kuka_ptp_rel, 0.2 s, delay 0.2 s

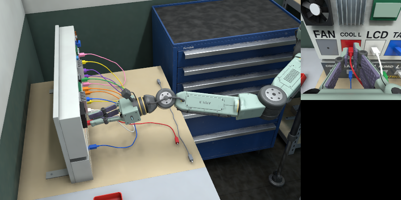R joints -57 83 78 60 146 23 -45, 1044 359 174, 96 24 -18, 24 -97 0, 12. Torso joints 599. Base. Camera 815 1185 914, 4 -78 -62, -100 -3 -3

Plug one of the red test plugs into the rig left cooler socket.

PTP_REL {A1 0.36, A2 0.13, A3 0.16, A4 -0.69, A5 -0.40, A6 -0.32, A7 0.25}
GRIP(0.0)
